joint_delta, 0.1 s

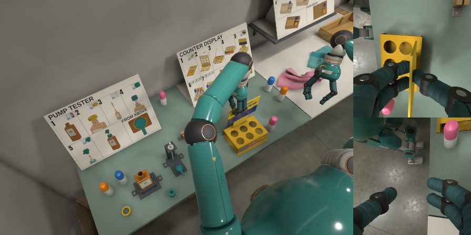R joints 136 114 -97 94 135 -115 17, 342 -430 192, -32 42 -85, 94 10 -31, 38, tips 0 -29 146, 12 27 147, -12 27 147. L joints 148 21 -94 57 131 -95 -117, 476 -114 194, -11 1 -99, 99 -4 -11, 0, tips 0 7 144, 12 -7 146, -12 -7 146. Torso joints 377. Base. Camera 99 324 945, 52 -23 -82, -50 -86 -7

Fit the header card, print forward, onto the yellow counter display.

R500500500500500500500501t500500500i500500500m500500500 L496502499510495509506500t500478487i500520490m500520489 B500500500
